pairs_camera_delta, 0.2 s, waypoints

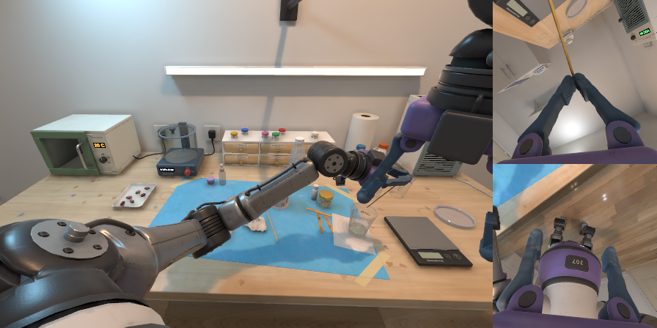R 195 56 242, 0 88 48, 69 35 -64, 100. L 379 33 529, 96 22 20, 2 -72 70, 0. Camera 519, 0 -88 -48

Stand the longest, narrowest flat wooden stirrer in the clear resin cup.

R: position x=+0 y=+0 z=+0 | L: position x=-1 y=+7 z=+5
